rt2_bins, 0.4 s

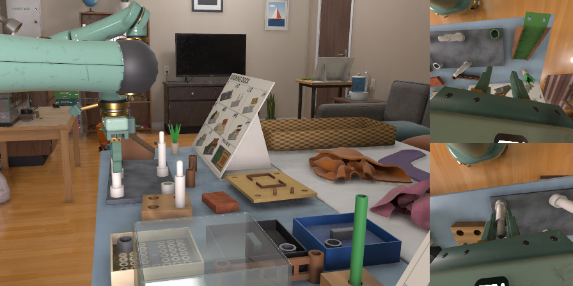R 412 109 84, 0 0 -100, 0 100 0, 20. L 516 416 230, 1 0 -100, 39 92 0, 40. Base. Camera 306 -917 360, 31 93 -21, 95 -32 0

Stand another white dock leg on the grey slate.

0 128 127 128 128 127 128 163 128 128 128 128 128 128 163 128 128 128
